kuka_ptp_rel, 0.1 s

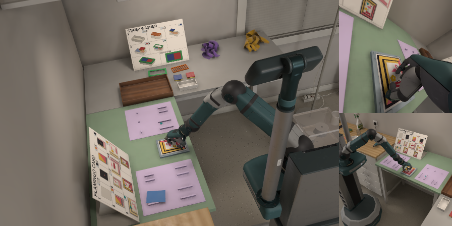R joints -43 52 97 -8 -3, 503 433 13, 3 -1 -100, 71 71 2, 18, tips 17 23 107, 17 70 108, 6 44 72. Torso joints 670. Base. Camera -718 607 1360, 74 -10 -67, -21 -97 -9

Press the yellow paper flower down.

PTP_REL {A1 0.00, A2 -0.26, A3 0.09, A4 0.16, A5 0.00}
GRIP(18.7)
